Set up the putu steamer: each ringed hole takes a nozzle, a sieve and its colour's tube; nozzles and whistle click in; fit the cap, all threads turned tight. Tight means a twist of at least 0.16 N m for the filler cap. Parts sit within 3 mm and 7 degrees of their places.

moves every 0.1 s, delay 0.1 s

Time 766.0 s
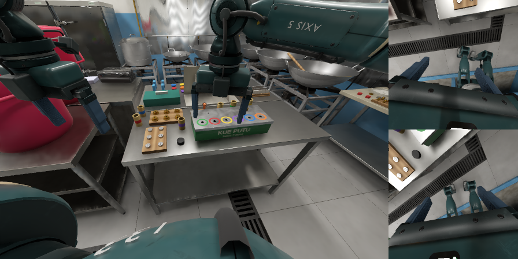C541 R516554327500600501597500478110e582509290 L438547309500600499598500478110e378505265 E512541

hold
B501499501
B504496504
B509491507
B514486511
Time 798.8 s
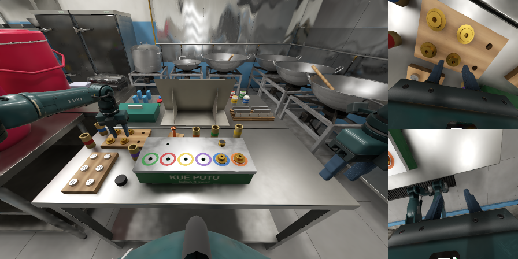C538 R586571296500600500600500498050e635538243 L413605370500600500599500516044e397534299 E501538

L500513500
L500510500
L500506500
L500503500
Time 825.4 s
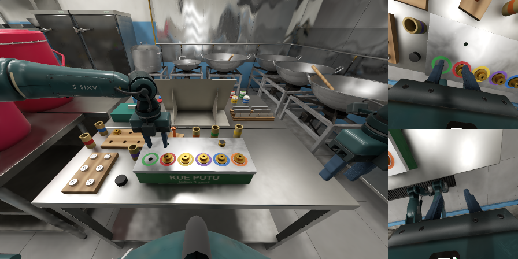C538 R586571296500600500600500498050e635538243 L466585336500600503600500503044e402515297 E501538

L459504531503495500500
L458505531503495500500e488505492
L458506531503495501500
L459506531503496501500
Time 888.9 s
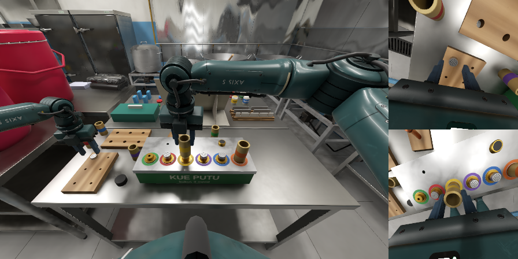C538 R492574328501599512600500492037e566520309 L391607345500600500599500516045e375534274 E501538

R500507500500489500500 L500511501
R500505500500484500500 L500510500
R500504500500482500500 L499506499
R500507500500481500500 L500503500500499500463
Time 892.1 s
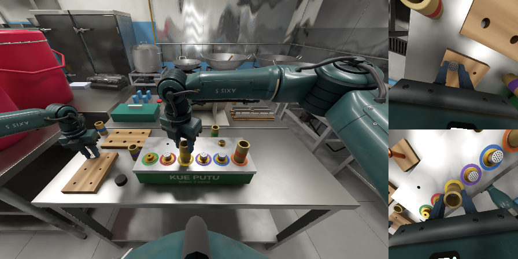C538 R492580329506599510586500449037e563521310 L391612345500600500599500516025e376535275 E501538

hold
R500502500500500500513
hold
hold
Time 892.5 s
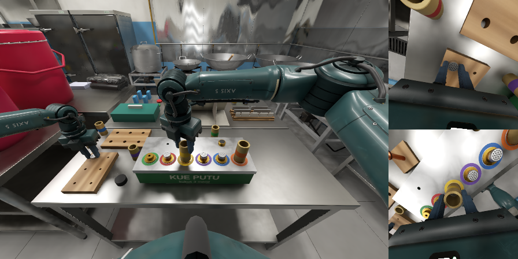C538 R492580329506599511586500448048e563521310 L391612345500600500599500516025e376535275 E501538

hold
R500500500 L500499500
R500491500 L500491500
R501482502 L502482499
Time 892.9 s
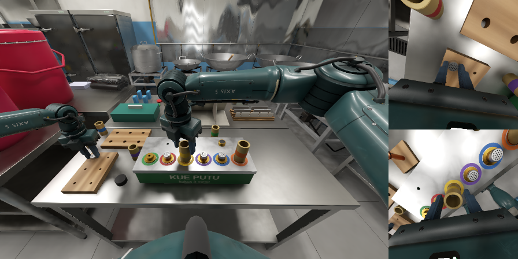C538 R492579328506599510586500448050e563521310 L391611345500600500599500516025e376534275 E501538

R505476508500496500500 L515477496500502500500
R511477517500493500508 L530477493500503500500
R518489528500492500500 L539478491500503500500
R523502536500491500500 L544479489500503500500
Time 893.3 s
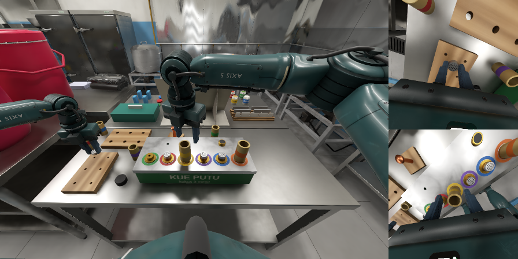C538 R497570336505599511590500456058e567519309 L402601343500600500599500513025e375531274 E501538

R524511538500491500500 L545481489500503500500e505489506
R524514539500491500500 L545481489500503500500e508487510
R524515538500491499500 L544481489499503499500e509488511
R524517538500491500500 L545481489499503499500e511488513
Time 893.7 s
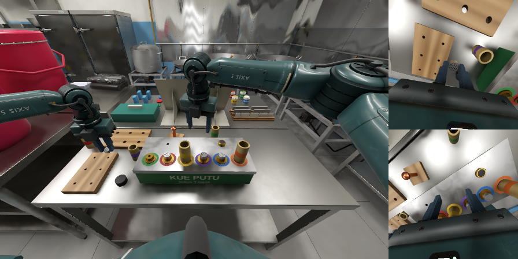C538 R508576353504599511595499469058e571524310 L422592338500600500600500509025e378526277 E501538

R523516537501491500500 L545481489500503500500
R525517537501491500500 L546481488500503500500
R524517537500491500500 L546483488500503500500
R523518537500491500500 L546485489500503500500
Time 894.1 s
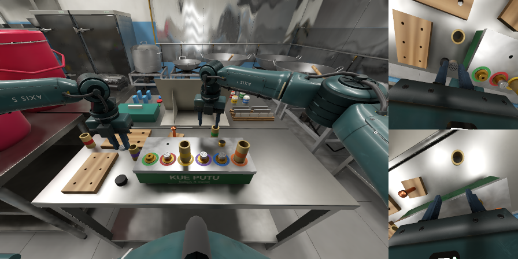C538 R518583369502599511598500482058e571530311 L441584332499600501600501504025e385521284 E501538

R521517535501491500500 L544489489500503499500e522485518
R519515531501491500500 L540494490500503499500
R514514523501492500500 L530501493500503499500
R508513514501494500500 L519507495
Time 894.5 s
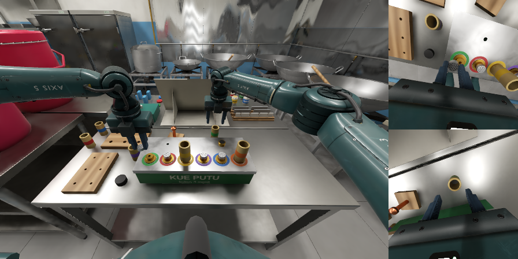C538 R527590382501599512600500495058e566536312 L458581328500600501600500500025e394516291 E501538

R503507507501496500500 L509506498
L503502499500501500500
R499499500500500500500 L500500500
hold
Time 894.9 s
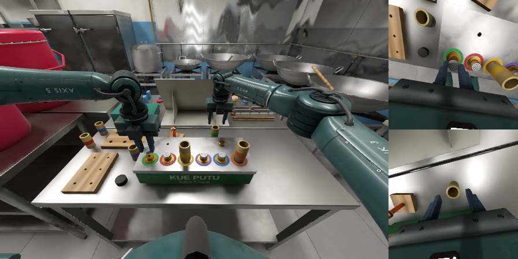C538 R528592384500599512600500498058e566537312 L461583328500600500600500498025e395517293 E501538

R500500500
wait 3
L500501500
hold
hold
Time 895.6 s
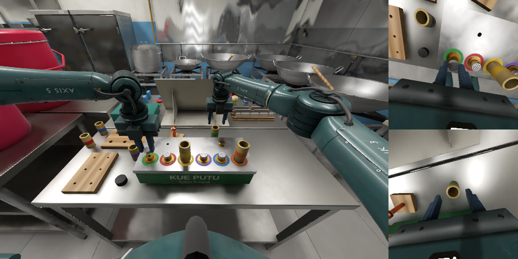C538 R528592384500599512600500498058e565537312 L461583328500600500600500498025e395517293 E501538

hold
L500504500
L500508500
L500509500
L500508500
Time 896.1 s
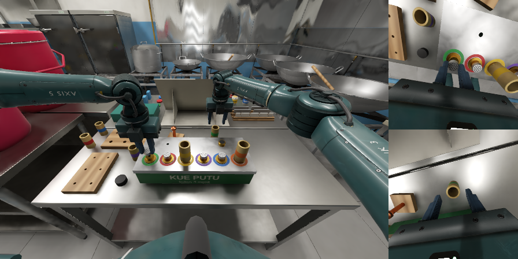C538 R528592384500599512600500498058e565537312 L461585328500600500600500498025e395517293 E501538

L500507500
L500507501
L500506501
L500504500
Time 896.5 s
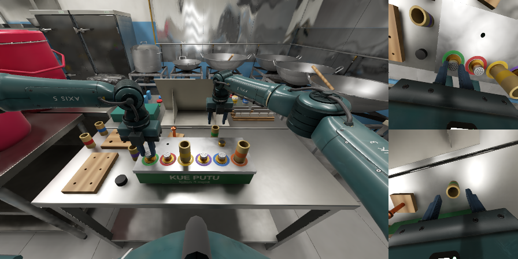C538 R528592384500599512600500498058e565537312 L461589328500600500600500498025e395519294 E501538

L500502500
hold
hold
L500501500500500500517
hold
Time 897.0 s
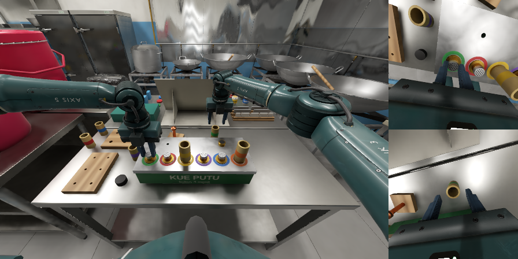C538 R528592384500599512600500498058e565537312 L461589328500600500600500498025e395519294 E501538

hold
hold
L499495500
L498485501
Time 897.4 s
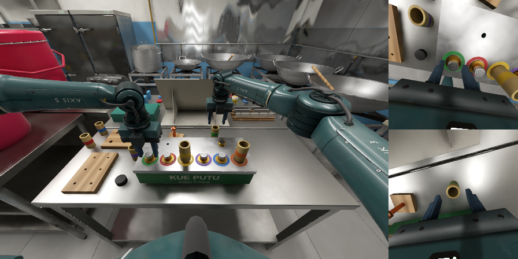C538 R528592384500599512600500498058e565537312 L461589328500600500600500498042e395519294 E501538

L487482506500498500516
L470487513501495500500e485498485
L457493519501493500500e480501481
L452497522502492500500
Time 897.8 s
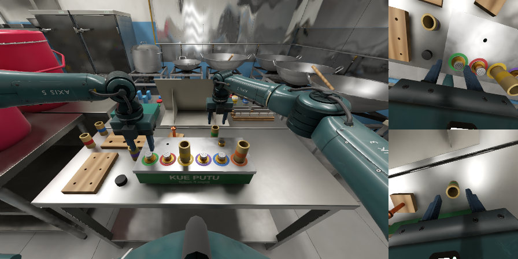C538 R528592384500599512600500498058e565537312 L452583332500600501600500503058e389518288 E501538

L450501523502492500500
L450503522502492501500
L450504522502492501500
L450505523502492501500e491506490
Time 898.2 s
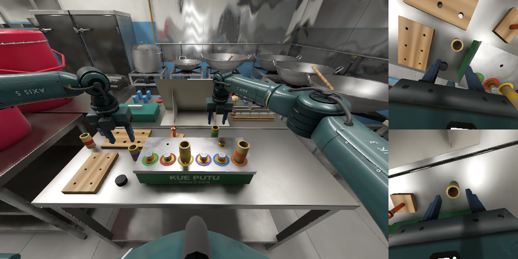C538 R528592384500599512600500498058e566537312 L430584342499600504599500515058e382523281 E501538

L450505523502492500500e494504493
L450505523502492500500
L450506522502492501500
L450506523502492501500
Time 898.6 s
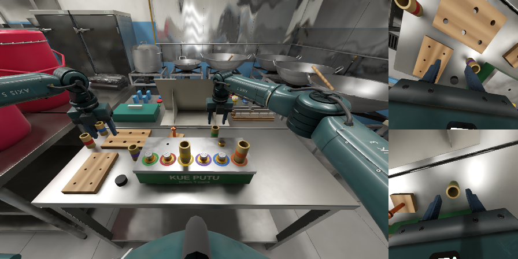C538 R528592384500599512600500498058e566537312 L408586352499600506596499527058e380526279 E501538

L451506523502492501500
L451507523502492501500
L452508523502492501500
L456509521502492501500
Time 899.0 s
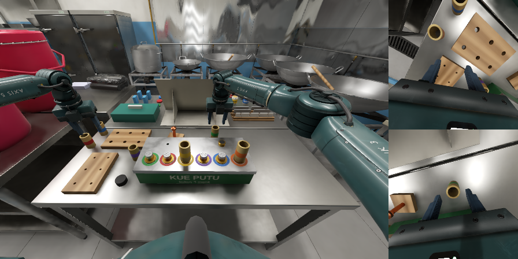C538 R528592384500599512600500498058e565537312 L386589362497600508592500539058e382529283 E501538

L464509518502493501500
L475510513502494501500
L486508508502496502500
L495504503501498501500
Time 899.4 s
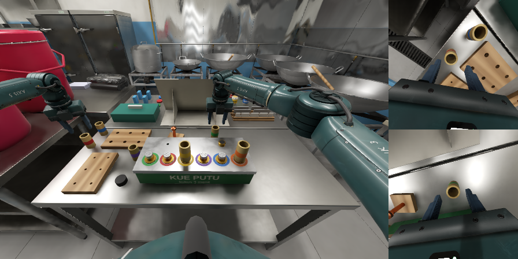C538 R528592384500599512600500498058e565537312 L372593368495599510588500548058e386532289 E501538

L500501501
hold
hold
hold
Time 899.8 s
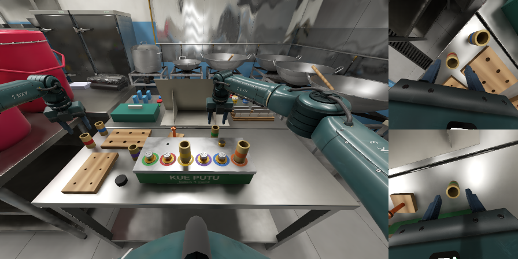C538 R528592384500599512600500498058e565537312 L371594369494599511587500549058e386532289 E501538

L500508499
L500517498
L500522498
L500521499500500500492e500506500
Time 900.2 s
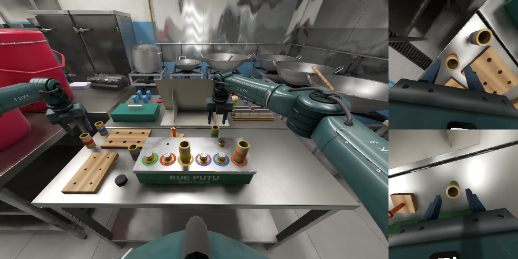C538 R528592384500599512600500498058e565537312 L371598368494599511587500549058e385535289 E501538

L500517500e502502502
L501513500e501503501
L500508500
L500505500
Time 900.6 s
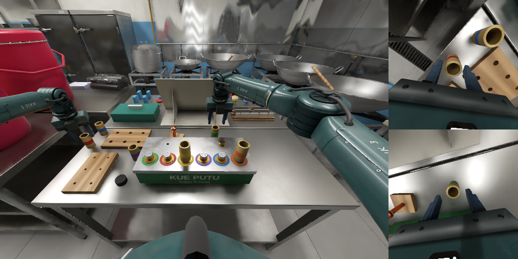C538 R528592384500599512600500498058e565537312 L371605368494599511587500549050e386536289 E501538

hold
hold
L500500500500500500460
L499500500500500500460
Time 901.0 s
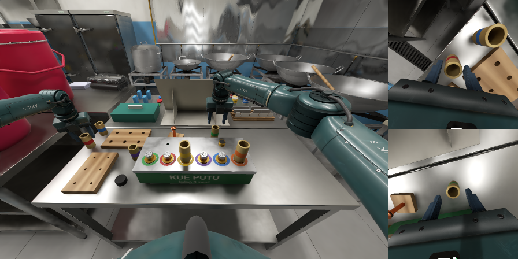C538 R528592384500599512600500498058e565537312 L371606368494599511587500549050e386536289 E501538

L500500500500500500460
L500500500500500500462
L500498500
L501490499
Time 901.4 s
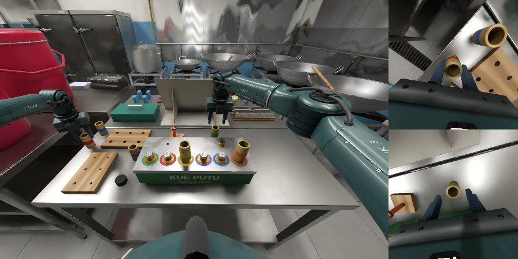C538 R528592384500599512600500498058e565537312 L371606368494599511587500549037e386536289 E501538

L505481498
L518476493500503500500
L532475488500505500500
L541477484500506500500
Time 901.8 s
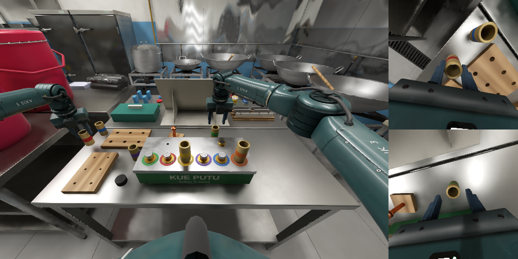C538 R528592384500599512600500498058e565537312 L375599367494599511588500547037e384533287 E501538

L545479482499507500500
L547481482499507500500
L548482482500506500500e498487493
L548482482500506500500
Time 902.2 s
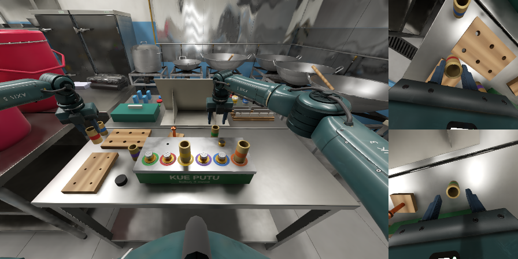C538 R528592384500599512600500498058e565537312 L394590359495599511592500538037e380528280 E501538

L548482482499507500500
L548482482499507499500
L549483482499506499500
L549483482500506500500
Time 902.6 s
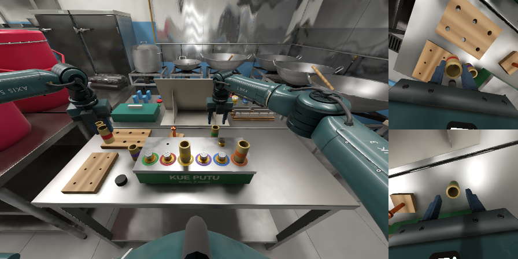C538 R528592384500599512600500498058e565537312 L417581350496599512596500528037e381522280 E501538

L549483482500507500500
L548484482500507500500e514484510
L548485482499506500500e517483512
L549486482499506500500e519485514
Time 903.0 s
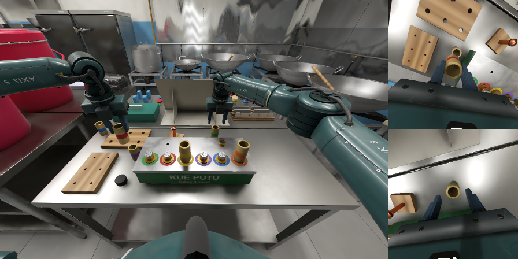C538 R528592384500599512600500498058e565537312 L436574344497599513598500520037e385517283 E501538

L549488482500507499500e520485514
L550490481500507499500
L550493481500506500500
L547499483500506500500
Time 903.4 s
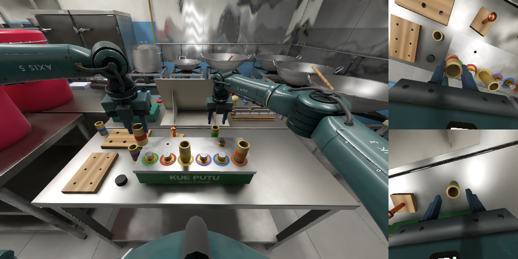C538 R528592384500599512600500498058e565537312 L460568334498599512600500509037e398509291 E501538

L542504485500506499500
L529510489500506499500
L516514494500505500500e511500507
L507509498
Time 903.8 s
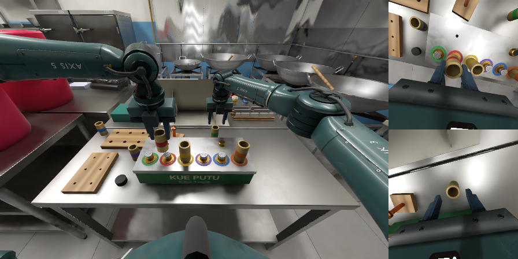C538 R528592384500599512600500498058e565537312 L476571328499599512600501500037e406508297 E501538

L502502500500501500500
L500500500
hold
R500501500 L500501500
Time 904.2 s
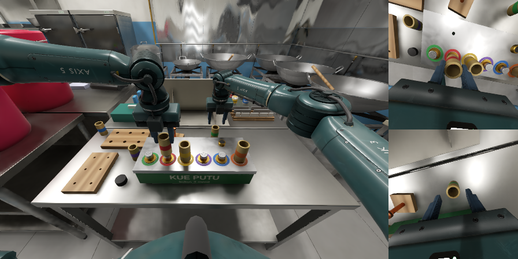C538 R528592384500599512600500498058e565537312 L477572328500599512600500499037e407508297 E501538

R499508500 L500506500
R499517501 L500511500
R500521501 L500512501500497500500
R500520500500500500492 L500510501500493500500
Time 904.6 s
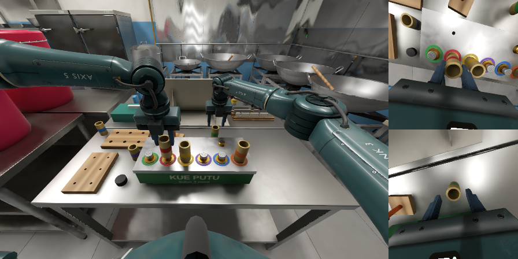C538 R527598384500599512600500498058e565540312 L477576328499599512600500500037e407510298 E501538

R500517500 L500507500500489499500
R500513500 L499505500500484499500
R500508500 L499504500500482500500
R500504500500500500460 L500504500500482500500
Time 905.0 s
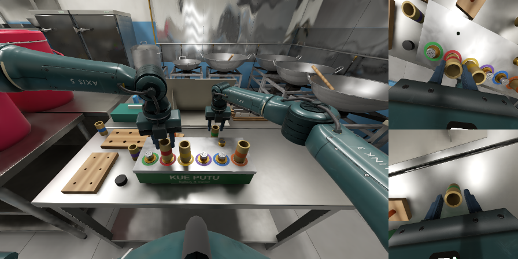C538 R527604384500599512600500498050e564543312 L477579328497599512597500522037e408510299 E501538

R500501500500500500460 L500506500500483500500e506496501
R500500500500500500460 L500507500500485500500
L500505500500491500500
L500503500500497500500
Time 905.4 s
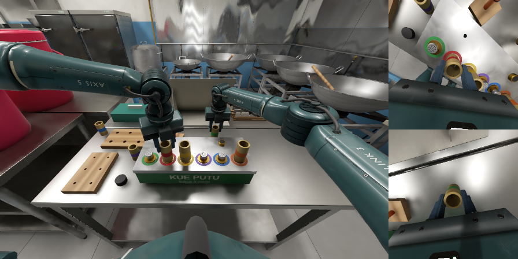C538 R527604384500599512600500498036e564543312 L477581328495599511591500542037e410509299 E501538

hold
hold
L499503500500500500513
hold
hold
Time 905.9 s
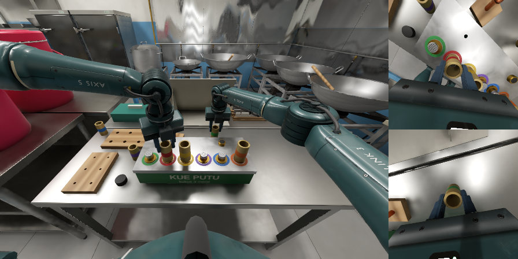C538 R527604384500599512600500498036e564543312 L477581328495599511590500543042e410509299 E501538

R500500500 L500500500
R500495500 L500494500
R500487500 L500485500
R498477498 L495475503501500500500
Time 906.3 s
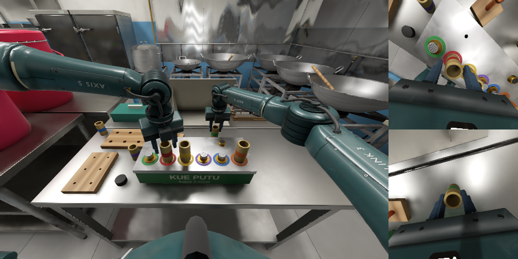C538 R527603384500599512600500498036e564543312 L477581328495599511590500543049e410509299 E501538

R494469495 L487469508503500501500
R487465490 L475474515504500502508
R480466484 L464486523504500502500
R475470480 L456497528504500502500e477505487
